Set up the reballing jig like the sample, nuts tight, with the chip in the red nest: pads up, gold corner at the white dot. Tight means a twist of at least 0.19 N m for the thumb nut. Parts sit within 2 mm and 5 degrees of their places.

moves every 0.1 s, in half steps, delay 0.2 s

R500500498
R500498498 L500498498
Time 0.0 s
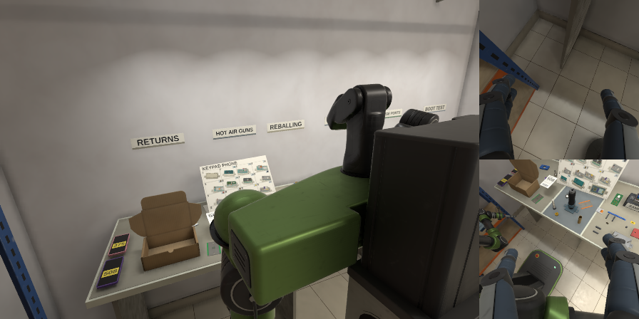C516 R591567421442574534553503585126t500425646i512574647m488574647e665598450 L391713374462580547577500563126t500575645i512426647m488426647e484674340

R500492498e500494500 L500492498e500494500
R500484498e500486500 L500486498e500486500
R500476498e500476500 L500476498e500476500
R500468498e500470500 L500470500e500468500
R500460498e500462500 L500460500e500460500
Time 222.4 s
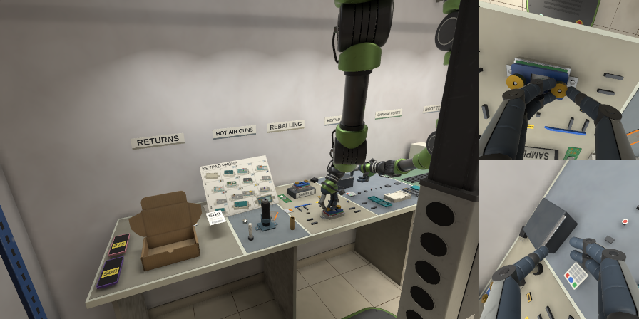C516 R670628564487565575581550470032t500475645i512524646m488524646e689552445 L604643502500600500404500472015t500519645i512486646m488489646e592550433

Lt500503499i500497499m500496499
Lt500504499i500493500m500492499
L500500498t500505500i500492501m500491500
Lt500503501m500494501
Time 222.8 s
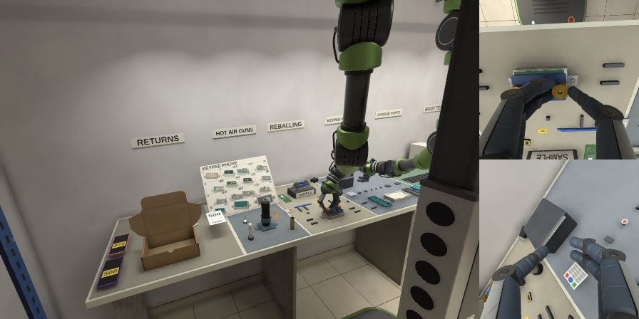C516 R671628564487565575581550470032t500475645i512524646m488524646e689552445 L605643501499600500402499482021t500522645i512485645m488484646e592550432

Lt500499501
L496498502
Lt500496500i500504500m500505500
Lt500495500m500506500
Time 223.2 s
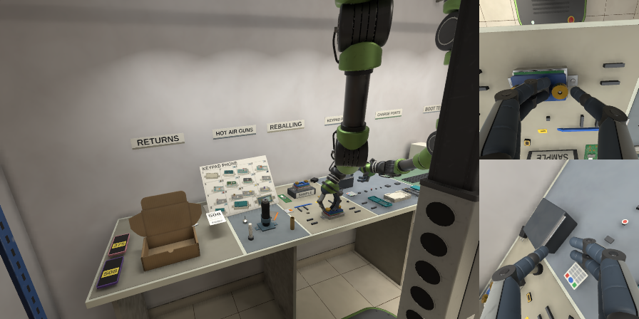C516 R671628564487565575581550470032t500475645i512524646m488524646e689552445 L605643501499600500402499482031t500525645i512478646m488477647e592550432

Lt500495500m500506500
Lt500495500i500504500m500506500
Lt500501500i500504500m500506500
Lt500501500i500504501m500506500
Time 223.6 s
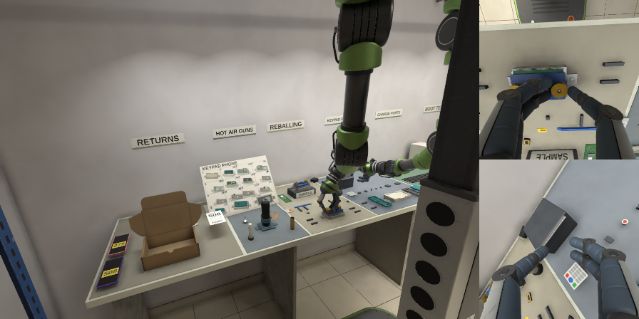C516 R671628564487565575581550470032t500475645i512524646m488524646e689552445 L604643501499600500402499482022t500521646i512482646m488482647e592550432

Li500505500m500506500
Lt500491497i500505498m500506497
Lt500481493i500511495m500512494
L498500498t500474488i500517492m500518491
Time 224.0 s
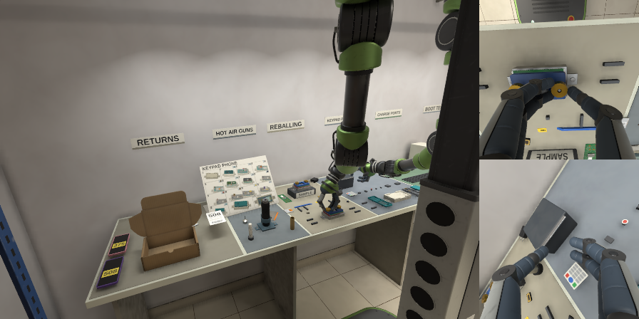C516 R671628564487565575581550470032t500475645i512524646m488524646e689552445 L604642502499600500402499482019t500521646i512485647m488486648e592550432

L498500498500506500500
L499498494500522500500t500481493i500513495m500515494
L499498494500544500500t500484494i500511495m500513494
L501498494500568500500
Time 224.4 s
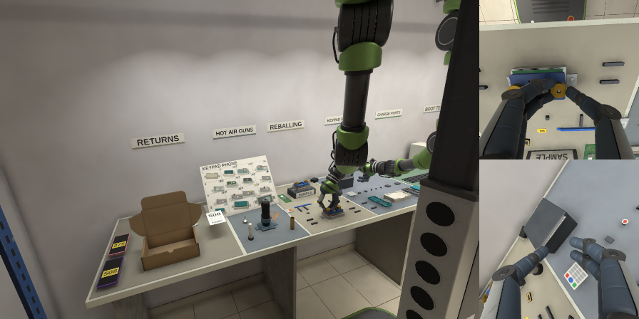C516 R671628564487565575581550470032t500475645i512524646m488524646e689552445 L604643501499600500401499483014t500518644i512486646m488487646e592550432

L499498494500584500500t500482492i500513494m500515493
L499498492500594500500t500479491i500516493m500515493
L499498490500584500500t500488496i500509497m500508497
L499498488500558500500t500499500i500502500m500499501
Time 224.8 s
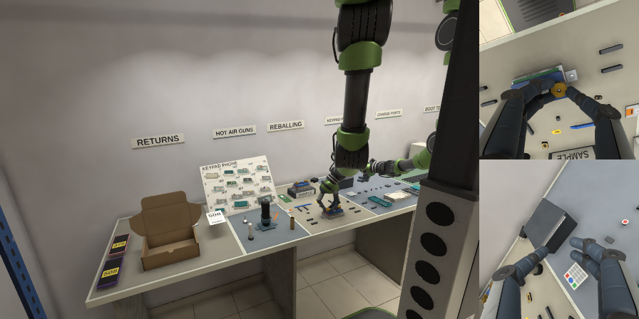C516 R671628564487565575581550470032t500475645i512524646m488524646e689552445 L604643502500600500402500520014t500518645i512485646m488489645e589552425

Lt500502500i500501500m500495501
Lt500503500i500499500m500494501
Lt500503500i500497500m500495500
Lt500504500i500494500m500492500
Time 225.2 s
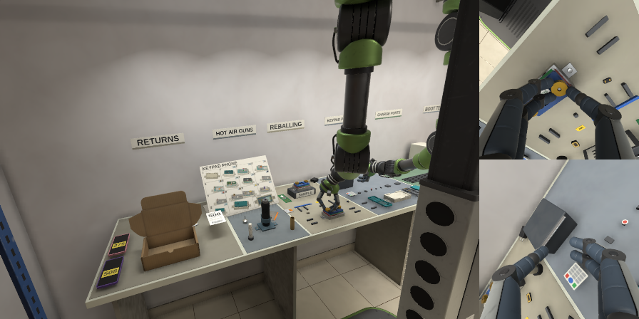C516 R671628564487565575581550470032t500475645i512524646m488524646e689552445 L604642501500600501413500549018t500520645i512484647m488487646e587552420

Lt500504500m500492500
Li500496500
Lt500499500m500497500
Lt500499500
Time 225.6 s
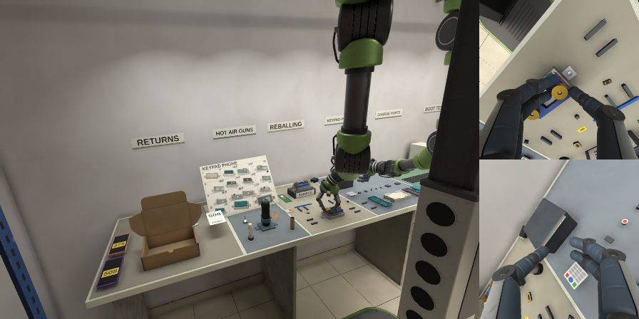C516 R671628564487565575581550470032t500475645i512524646m488524646e689552445 L604643501500600500413500549029t500525645i512479647m488479646e587552420

L500500500t500499500i500498500m500499500
L500500502t500501500
L500500504
hold
hold
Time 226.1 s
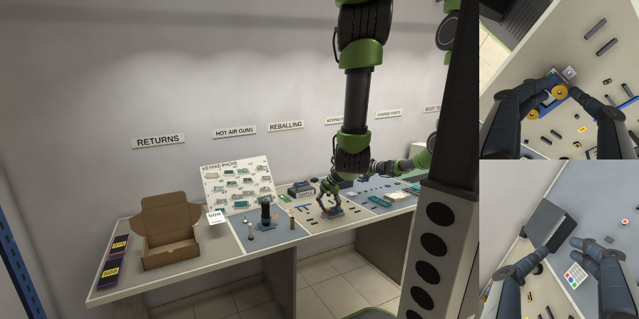C516 R671628564487565575581550470032t500475645i512524646m488524646e689552445 L604643501500600500413500549031t500525645i512476647m488476647e587552420

hold
hold
L500492498500496500500
L500486498500492500500
L500478498500486500500
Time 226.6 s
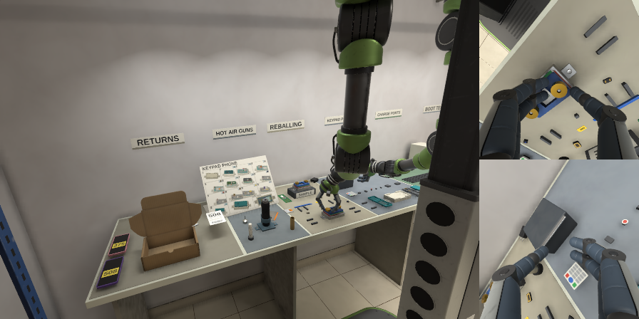C516 R671628564487565575581550470032t500475645i512524646m488524646e689552445 L604643501500600500413500549032t500525645i512476647m488476647e587552421

L502472498500480500500
L508470501500476500500
L521472506500472500500
L542480514500466500500
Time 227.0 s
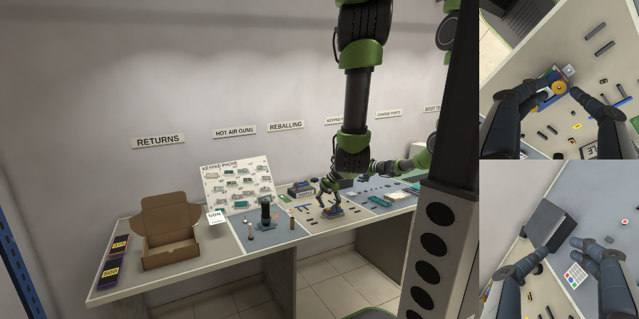C516 R671628564487565575581550470032t500475645i512524646m488524646e689552445 L604639502500600500408500540032t500525645i512476647m488476647e587552421

L562488520500462500500
L575496525500458500500
L573504523498460500500
L552512517498464500500
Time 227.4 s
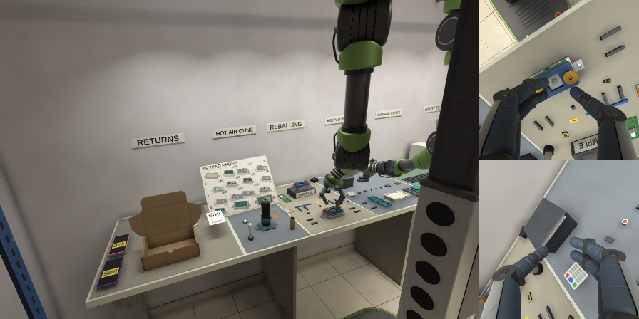C516 R671628564487565575581550470032t500475645i512524646m488524646e689552445 L615636505500600501402500518032t500525645i512476647m488476647e592551429

L529518507500468500500
L510524501500472500500
L502526498500476500500
L500522498500480500500
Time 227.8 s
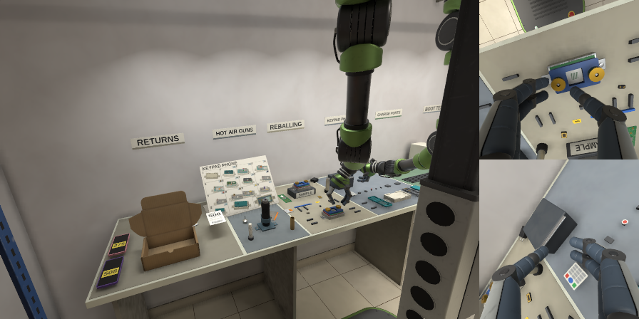C516 R671628564487565575581550470032t500475645i512524646m488524646e689552445 L620639507499600500400499501032t500525645i512476647m488476647e598548438

L498518498500484500500
hold
hold
hold
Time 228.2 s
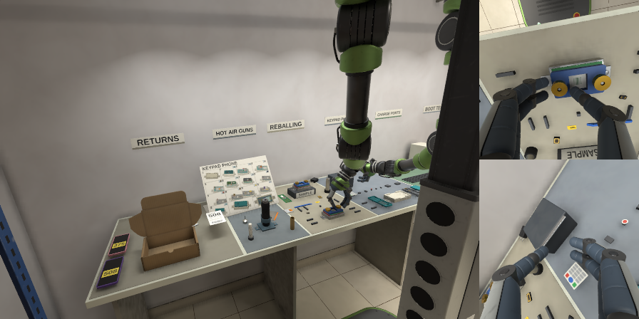C516 R671628564487565575581550470032t500475645i512524646m488524646e689552445 L620642507499600500400499491032t500525645i512476647m488476647e600547442

L500500496t500496500i500504500m500504500
Li500505500m500505500
Lt500496500i500505500
Lt500496500i500505500m500505500
Lt500496500i500505500m500505500
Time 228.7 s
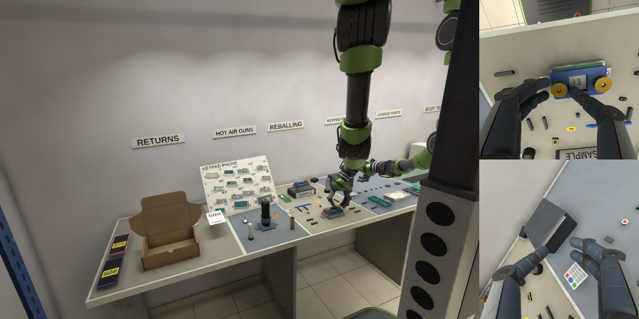C516 R671628564487565575581550470032t500475645i512524646m488524646e689552445 L620643507499600500400499491026t500522645i512479647m488479647e600547442

Lt500496500i500505500m500505500
Lt500501500i500505500m500505500
Li500501500m500505500
Lt500495498i500504498m500503498
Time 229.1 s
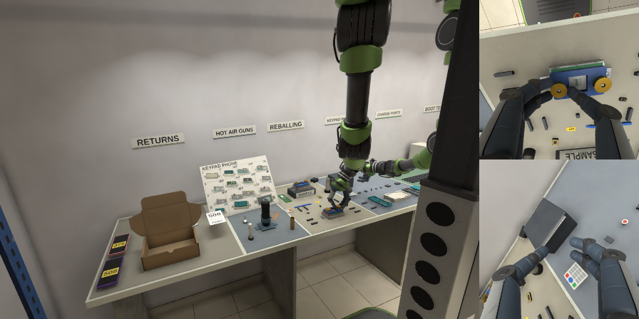C516 R671628564487565575581550470032t500475645i512524646m488524646e689552445 L620643507499600500400499491019t500520646i512484647m488485647e600547442

Lt500484494i500510496m500509496
Lt500477490i500516493m500514493
Lt500482493i500513495m500511495
L500498498500502500500t500482493i500514495m500512495
L500498496500514500500t500481492i500516494m500514495
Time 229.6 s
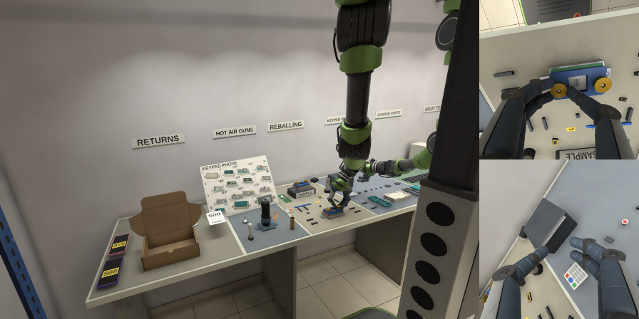C516 R671628564487565575581550470032t500475645i512524646m488524646e689552445 L620643507499600500400499491015t500518644i512485646m488487646e600547442

L499498494500534500500t500479490i500518492m500516493
L499498492500562500500t500478490m500517493
L499498492500588500500i500518492m500516493
L499498492500604500500
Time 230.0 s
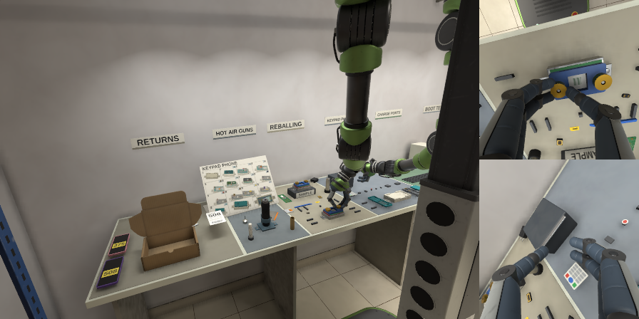C516 R671628564487565575581550470032t500475645i512524646m488524646e689552445 L620643507500600500400500506014t500517644i512486646m488487646e599548439

L497498492500612500500
L497498492500614500500
L497498492500610502500t500483493i500514494m500511495
L497498492502580502500t500494498i500505499m500504499
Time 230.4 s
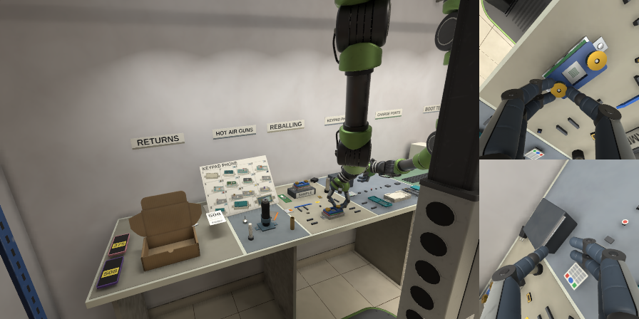C516 R671628564487565575581550470032t500475645i512524646m488524646e689552445 L620643507500600499421501561014t500518644i512485646m488488646e593551429

Lt500501500i500499500m500499500
Lt500502500i500498500m500498500
L495500492500506500500t500503500i500497500m500496500
Lt500503500i500496500m500496500
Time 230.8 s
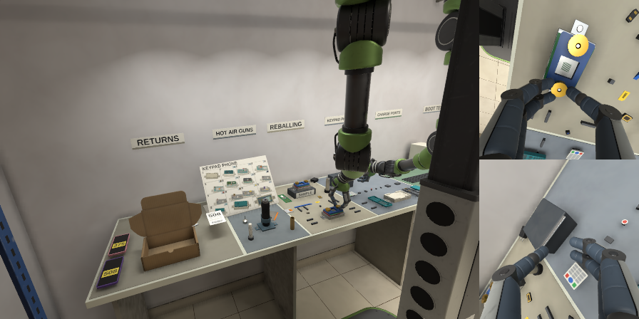C516 R671628564487565575581550470032t500475645i512524646m488524646e689552445 L620643507499600500446499584018t500520645i512484647m488486646e590552423

Lt500504500i500494500m500492500
Lt500505500i500495500m500492500
Lt500503501m500494501
Lt500499501
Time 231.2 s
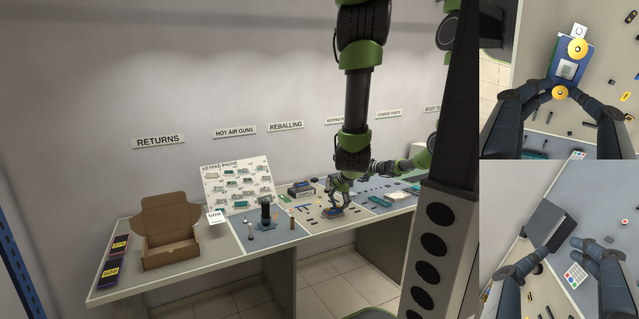C516 R671628564487565575581550470032t500475645i512524646m488524646e689552445 L620643506500600500447500585028t500525645i512479646m488480646e589552423

L500498500
L500498502t500498500
L500498504t500496500i500504500m500504500
Lt500494500i500505500m500505500
Li500505500m500505500
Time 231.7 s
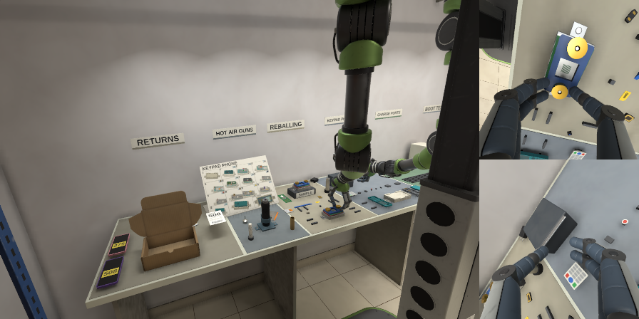C516 R671628564487565575581550470032t500475645i512524646m488524646e689552445 L620643506500600500447500585030t500524646i512477647m488477647e589552423

Lt500494500i500505500m500505500
Lt500494500i500505500m500505500
Lt500499500i500505500m500505500
Lt500500499i500500499m500506500
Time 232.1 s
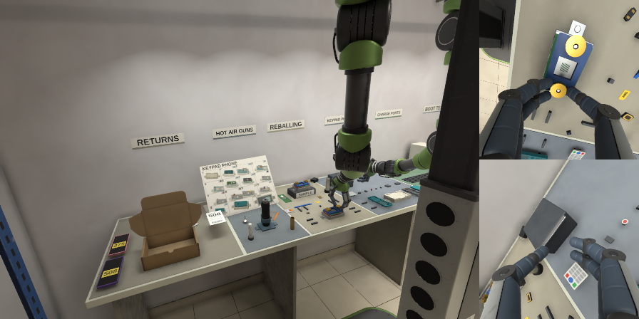C516 R671628564487565575581550470032t500475645i512524646m488524646e689552445 L620643507500600500447500585019t500518646i512483647m488482647e590552424

Lt500489495i500507497m500507497
L500500498t500479491i500513494m500513494
Lt500476489i500516494m500515493
L500498498500502500500t500480491i500514495m500513494
L498498496500516500500t500479490i500516494m500515494
